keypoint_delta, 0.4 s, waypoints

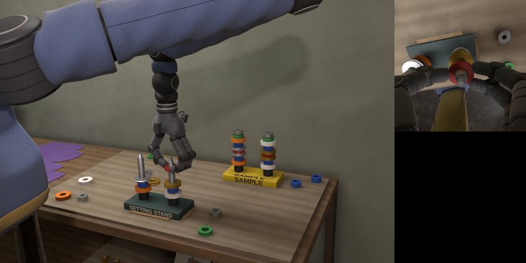R -100 459 1153, -1 100 0, 75 0 -66, 32, tips 0 -28 158, 15 27 160, -15 25 160. Base. Camera 612, -1 29 96, 100 5 0

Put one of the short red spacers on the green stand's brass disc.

R499541500505499497498499503t500501500i500499500m500499500 B500500500
